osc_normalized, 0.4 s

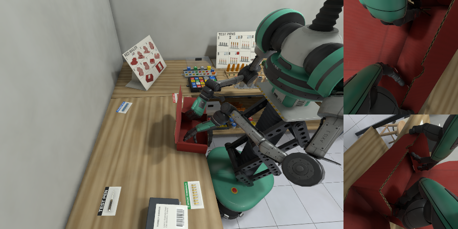R 426 -80 49, 52 -25 -82, 24 96 -15, 0, tips 17 40 124, 21 53 126, 2 49 124, -12 46 120, -27 49 109. L 397 104 44, 10 45 -89, -91 39 9, 79, tips 16 -8 125, 21 -74 125, 4 -132 119, -15 -127 112, -33 -115 95. Base. Camera 565 583 713, -3 -72 -69, -100 5 -1

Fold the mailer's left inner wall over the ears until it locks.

[0.000, 0.000, 0.000, 0.000, 0.000, 0.000, 1.00, 0.000, 0.000, 0.000, 0.000, 0.000, 0.000, 0.000, 0.000, 0.000, 0.000, 0.000, 0.000, 0.000, 0.000, 0.000, 0.018, 0.048, -0.035, 0.074, -0.067, -0.077, -0.55, 0.000, 0.000, 0.000, 0.000, 0.000, 0.000, 0.000, 0.000, 0.000, 0.000, 0.000, 0.000, 0.000, 0.000, 0.000, 0.000, 0.000, 0.000]
